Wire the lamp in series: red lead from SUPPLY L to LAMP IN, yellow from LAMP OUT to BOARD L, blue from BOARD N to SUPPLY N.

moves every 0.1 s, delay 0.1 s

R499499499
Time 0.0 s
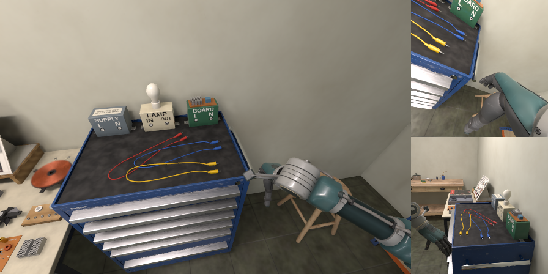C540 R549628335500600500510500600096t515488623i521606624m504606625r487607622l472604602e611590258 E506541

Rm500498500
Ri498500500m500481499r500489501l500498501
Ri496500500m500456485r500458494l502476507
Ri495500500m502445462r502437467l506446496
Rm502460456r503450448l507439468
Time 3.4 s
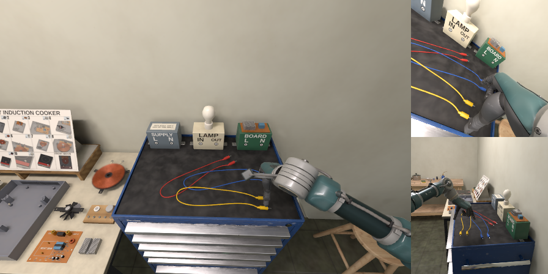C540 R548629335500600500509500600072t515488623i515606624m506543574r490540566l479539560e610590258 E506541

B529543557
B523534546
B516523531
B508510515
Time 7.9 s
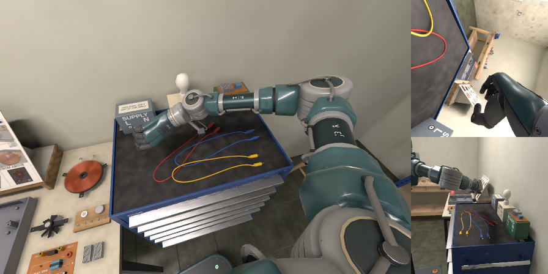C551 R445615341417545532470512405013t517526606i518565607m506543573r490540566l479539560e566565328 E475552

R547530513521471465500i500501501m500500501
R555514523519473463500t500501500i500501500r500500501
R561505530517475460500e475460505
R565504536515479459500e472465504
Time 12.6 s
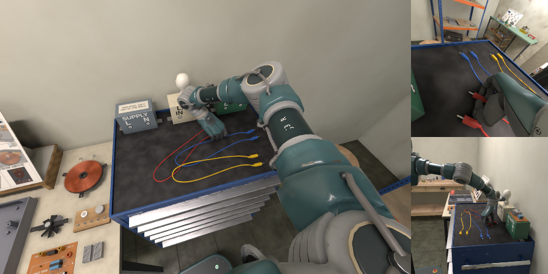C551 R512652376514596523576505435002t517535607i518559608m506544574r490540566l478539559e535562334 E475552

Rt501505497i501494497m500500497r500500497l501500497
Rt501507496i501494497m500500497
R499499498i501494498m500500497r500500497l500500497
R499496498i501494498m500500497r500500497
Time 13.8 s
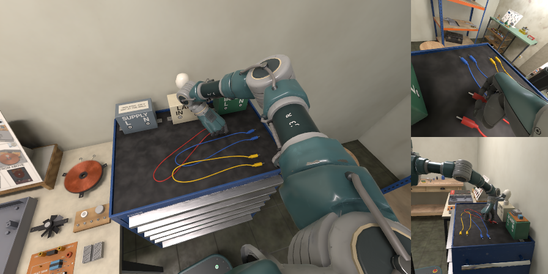C551 R512647376513596523576505435002t517534606i518558608m506544565r490541558l479541552e537559334 E475552

R493495497501498501500t501505498i501495497
R482489495502496503500t501506498m500500499r500501499
R468481492503492505500i501494497l500500499
R456476489504489507500m500500498
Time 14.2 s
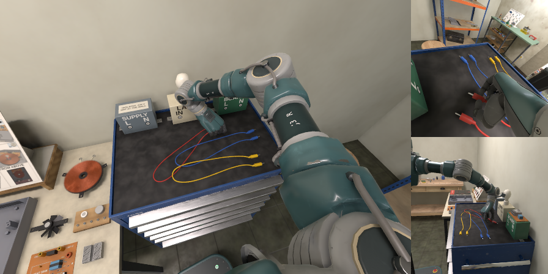C551 R509645375511596524577507437002t517534606i518557608m506545565r490542557l479541552e537557334 E475552

R449475487505487509500r500501499
R447479486506485510500
R446486486506482512500
R445492485505480514500
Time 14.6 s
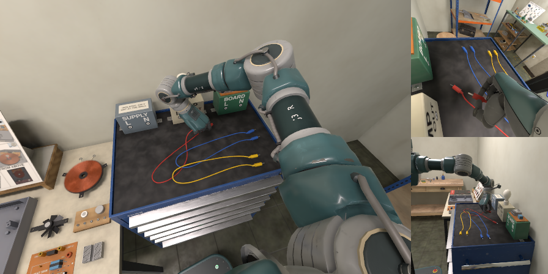C551 R489636371495595531585520452001t517534606i518557608m506545563r490543556l478541551e533551334 E475552

R445497485504479516500
R445498485504478517500e491499500
R445500486503477517500t501507497e491501499
R444501486501477517500t501508497i502493496
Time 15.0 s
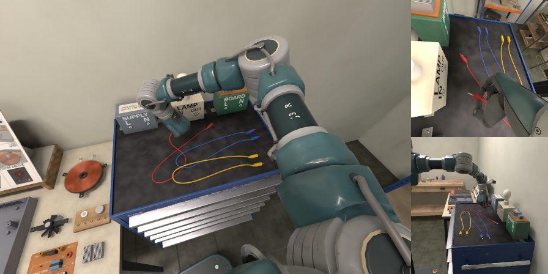C551 R466634365466589532589541480001t517534606i518557608m506545563r490543556l478541551e530549334 E475552

R444505486500479515500t501509496i502492495
R444507488499482514500t501510495i502490494
R445514488499484512500t501511495i501489494
R445519490499487510500t502512494i502488493
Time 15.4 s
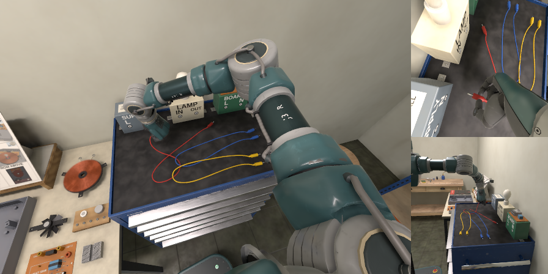C551 R442633360441578518580560505001t517535606i519557608m506545563r490543556l478541551e524551334 E475552

R451519491499490508500
R462517493499493505500
R477510495499496503500
R490505497t502510495i502490494r500500499
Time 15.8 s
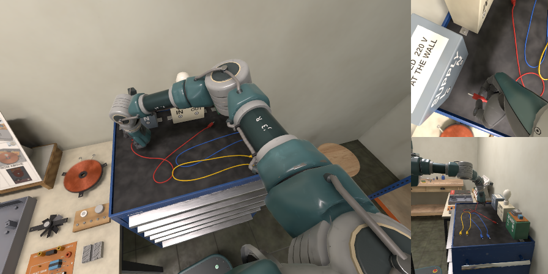C551 R422640356430571507571568516000t517535606i519557607m506545563r490543556l478541551e512560331 E475552

R498501498500500501500t501506497i501494496m500501500l500501499
Rt501505498i501495497
hold
R498499506500501500500
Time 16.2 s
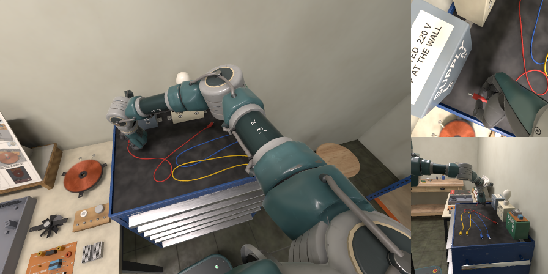C551 R420641356429570506570570516001t517535606i518557607m506545563r490543556l478542550e510562330 E475552

R494498518499504500500
R493498525499505500500
R494499521
R495499514
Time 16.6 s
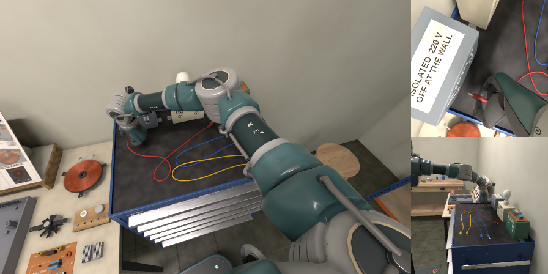C551 R418641362429570508571570513002t517535606i518557607m506545563r490543555l478542550e507563329 E475552

R497498508
R498499505
R498499504
R498499503
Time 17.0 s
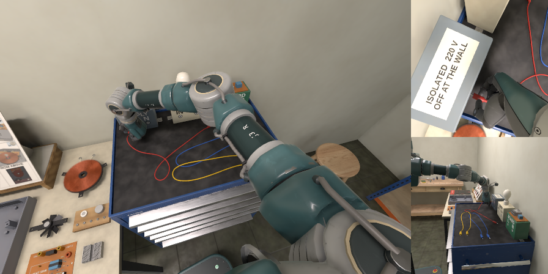C551 R417641367429570508571570512002t517535606i518557607m506545563r490543555l478542550e504565328 E475552

hold
R500500501t502507497i502493497
Rt502508496i502492496
Rt502509496i501491495
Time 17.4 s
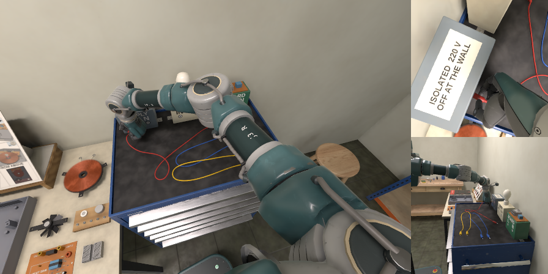C551 R416641368429570508571570512002t517535606i519557608m506545563r490543555l478542550e503565327 E475552

Rt502510495i501489494
Rt502511495
Rt503519489i504483488m500499501r500500501l501499501
R499499500500500499500t504524484i505478484
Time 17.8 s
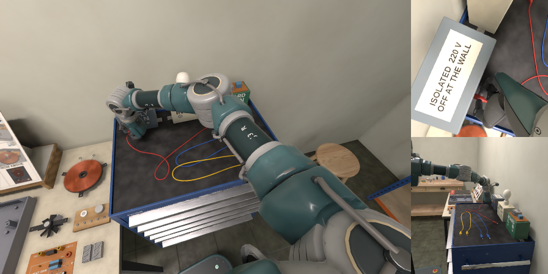C551 R416641368429570508571570512001t517535606i518557607m506545563r490543555l478542550e503565327 E475552

R499499501t504524484i505478483
R499499501i505477482m500500499
R499498503r500500499
R498498505i505477482
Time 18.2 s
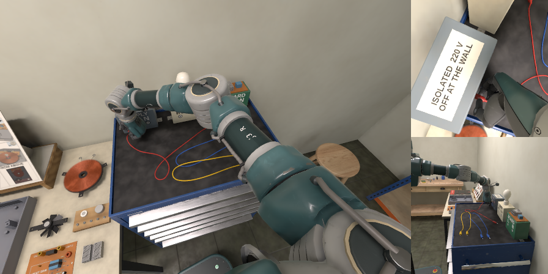C551 R416641369430571508571569512000t517537605i519557607m506545563r490543557l479541551e502565327 E475552

R497498507
R497498508
R497498509
R496498510
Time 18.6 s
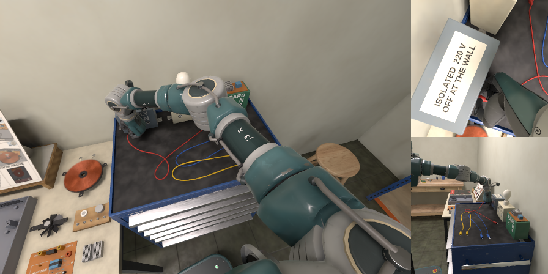C551 R415641371430571508571569512000t516537605i519558607m506545562r490543556l479541551e500566327 E475552

hold
R497498508
hold
hold
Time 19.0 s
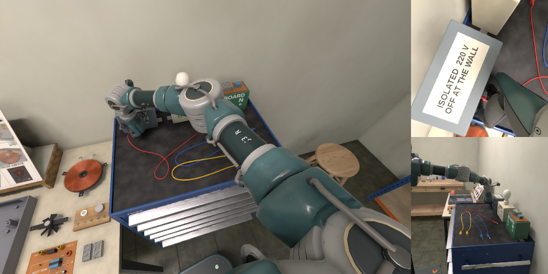C551 R415641372430571508571569512000t515537605i518558607m506545562r490543556l479541551e498567326 E475552

R498498503t504517490i504482489
R499498498t501505498i501494498
R500498497t500499500i500500501
R500497497t500499500i500501500
R502496496t500498500i500501499
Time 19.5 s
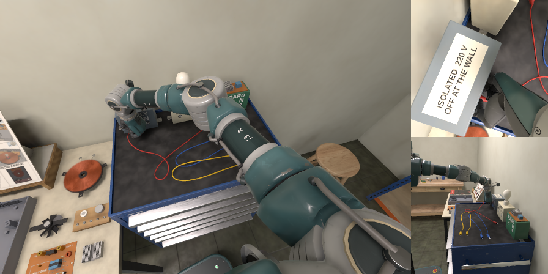C551 R415641371430571508571569512000t515536605i518559608m506545562r490543556l479541551e500566326 E475552

R505493494t500498501i500501499
R511489491t500494500i499506499m500499502r500499502l500499502
R519486488500500499500t501494500i499507499m500499506r500498504l500499503
R535485487501504496500t502495500i499505500m500500507r500499503
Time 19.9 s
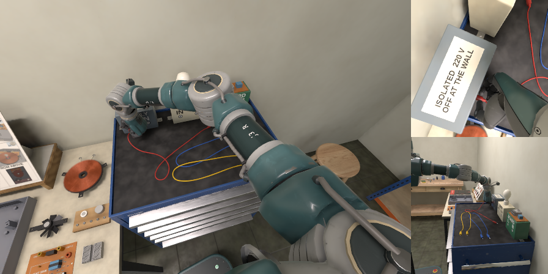C551 R418639369430571508571569512005t515533606i518562608m506544563r490543556l478541551e505563328 E475552

R550487488502508493500i500501500m500500506r500499506l501499505
R559490491503513489500m500500506
R560494495503515486500r500499505l500499504
R559496500502518483500t501499500
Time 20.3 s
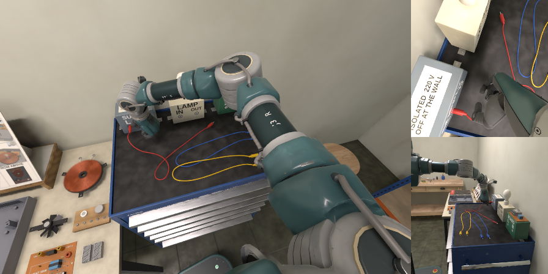C551 R436634365437576517578563506012t516528606i517566607m506544571r490541563l479539557e520555333 E475552

R558498504502520481500l500500502
R558499507501521480500m500500501r500500501e505490500
R558500509500521480500
R558502511499521480500
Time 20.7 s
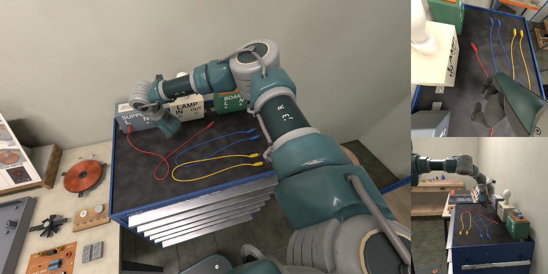C551 R461633367464587532590542486013t517527606i517566607m506544574r490540566l479539559e526549334 E475552

R557507512498519482500
R555515514498515485500
R551520515498512488500
R542520513498508491500
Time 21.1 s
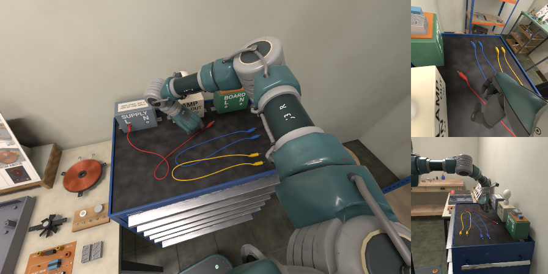C551 R485636373495593536590520462013t517527606i517566607m506543574r490540566l479539560e529550334 E475552

R530515509499505494500
R515508504500503497500
R505502500
hold
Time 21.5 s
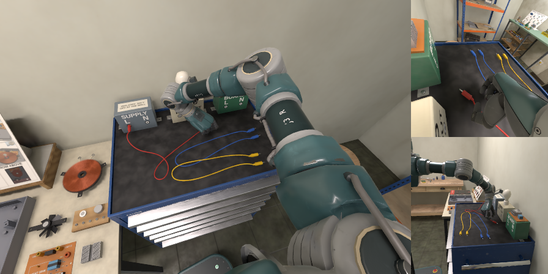C551 R499643378506594534588511454013t517527606i517566607m506543574r490540566l479539560e531555334 E475552

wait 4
R500499499
hold
hold
R501500503500500501500
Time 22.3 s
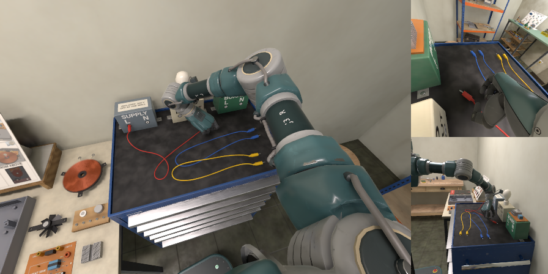C551 R499643378506594534588511454013t517527606i517566607m506543574r490540566l479539560e531555334 E475552

R503501508501500502500
R506503512502501503500
R506504513502501503500e498503500
R505508510
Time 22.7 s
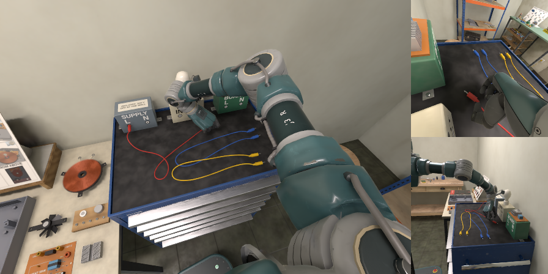C551 R501644382504594535587514453013t517527606i517566607m506543574r490540566l479539560e532556334 E475552

R502512506501500501500
R501513501
R500507500
R500504498
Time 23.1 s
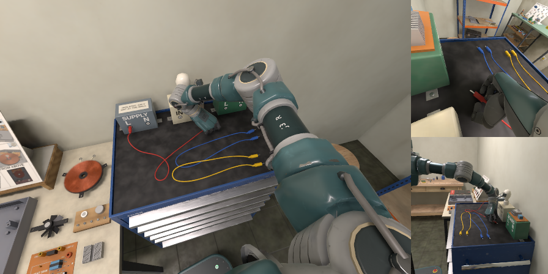C551 R502650385503593536587516453013t517527606i517566607m506543574r490540566l479539560e531560334 E475552

R500503498
hold
hold
R499501499t500502501i500498501
R499502499t500504501i500496501
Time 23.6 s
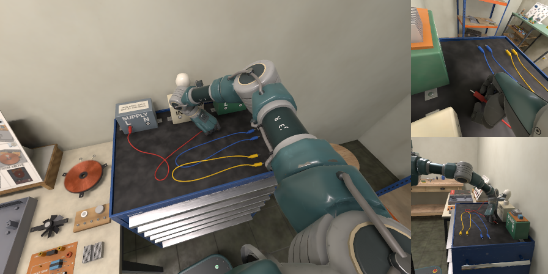C551 R502651385503593536587516453012t517527606i518566607m506543574r490540566l479539560e530561334 E475552

Rt500504500i500496501
R499502499t500504500i500496501
Ri500496501
Rt500502500i500496501
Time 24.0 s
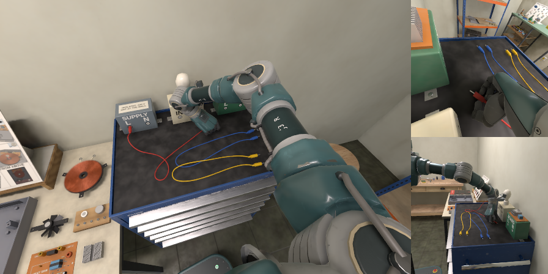C551 R502652385503593536587515453005t517532607i518561607m506543574r490540566l479539560e530562334 E475552

Rt500502500i500496501
Rt500503500i500500501
Rt500501498i500499499m500500499
R498500499t501504497i501496498m500500497r500500497l500500497
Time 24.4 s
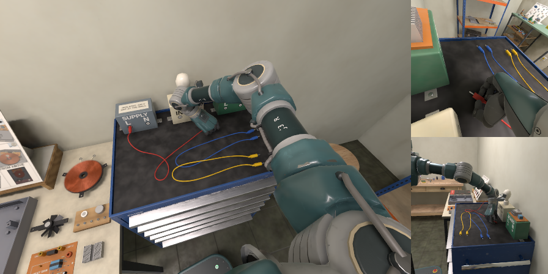C551 R502651385503593536587515453002t517534607i518559608m507543574r490540566l479539560e530562334 E475552

R499496498t501506496i501493497l501500497
R499491498t501505497m500500497r500500497
R500486498t501505498m500500497r500500497l501501497
R500484498t500503500i500496499m500500497
